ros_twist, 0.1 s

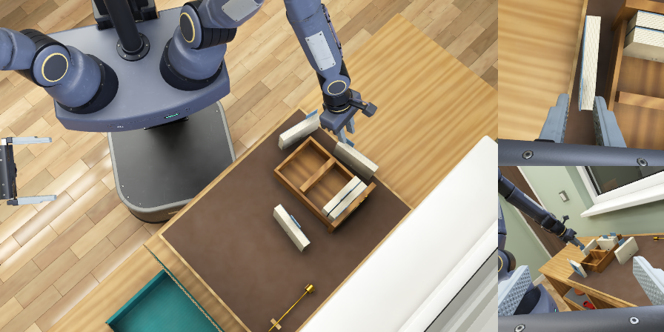R 350 -205 355, 15 99 -7, 90 -16 -40, 110. L 342 493 132, 31 22 -93, 58 -81 0, 26. Base. Camera 793 122 1369, -32 8 -94, 24 97 0

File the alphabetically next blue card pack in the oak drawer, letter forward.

right_twist: {linear: {x: 0.000, y: 0.000, z: 0.000}, angular: {x: 0.00, y: 0.00, z: 0.00}}
right_gripper: {position: 0.110}
left_twist: {linear: {x: 0.016, y: 0.010, z: -0.050}, angular: {x: 0.00, y: 0.00, z: 0.00}}
left_gripper: {position: 0.026}
cmd_vel: {linear: {x: 0.000, y: 0.000}, angular: {z: 0.00}}
